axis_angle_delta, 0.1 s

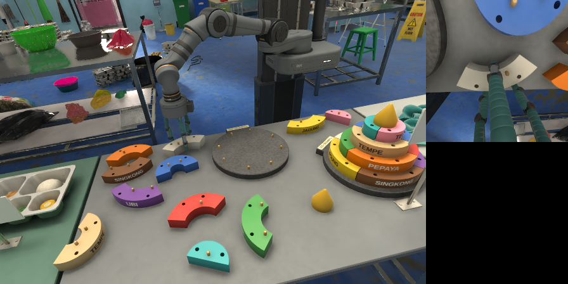R 302 -586 22, 1 1 -100, 69 -72 0, 67. Base. Camera 1135 -553 582, -81 9 -57, 18 98 -10

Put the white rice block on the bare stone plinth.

position: 0.1 0.2 1.5; rotation: -0.02 0.00 -1.00 1.3; gripper: 5.8
